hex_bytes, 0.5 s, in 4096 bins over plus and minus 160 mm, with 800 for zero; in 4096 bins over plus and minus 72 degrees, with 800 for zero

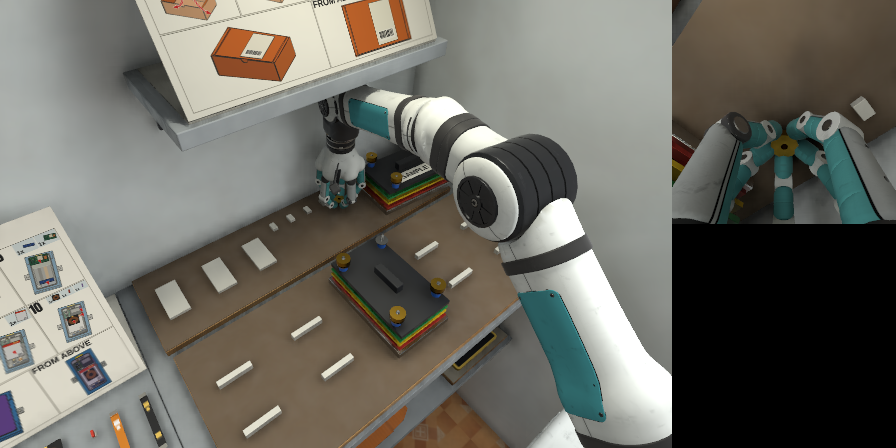R 2 615 703, -2 100 4, -49 -5 87, 19, tips 0 -17 146, 17 -6 145, 10 14 146, -11 14 146, -17 -5 146. Base. Camera 648, -1 70 71, 100 1 0

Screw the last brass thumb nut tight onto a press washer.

87765A6FD6E17DB66AF94800800800800800800800800800800800800800800800800800800
